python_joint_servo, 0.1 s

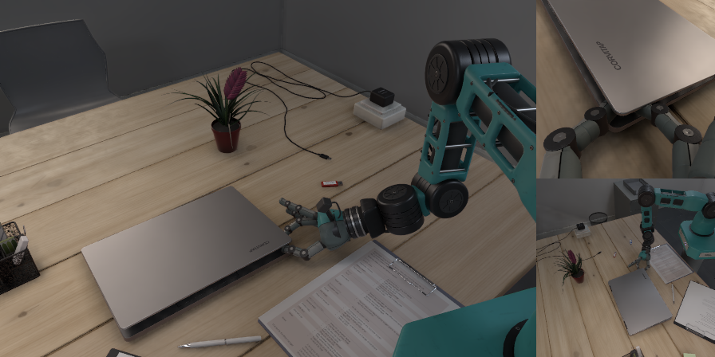R joints 7 77 119 -69 -16 -26, 440 222 27, 28 87 -41, 95 -20 23, 12, tips 0 -14 122, 19 84 110, 0 13 123, -19 84 110. Camera -127 442 676, 74 -23 -63, -29 -96 1
arm.servo_j([0.131, 1.351, 2.081, -1.200, -0.280, -0.452])
arm.gripper.move(0.012)
arm.move_thumb(0.000, -0.014, 0.122)
arm.move_index(0.019, 0.084, 0.110)
arm.move_middle(0.000, 0.013, 0.123)
arm.move_ring(-0.019, 0.084, 0.110)

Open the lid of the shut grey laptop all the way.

arm.servo_j([0.127, 1.346, 2.084, -1.196, -0.285, -0.597])
arm.move_thumb(0.000, -0.013, 0.122)
arm.move_index(0.019, 0.087, 0.108)
arm.move_ring(-0.019, 0.087, 0.108)
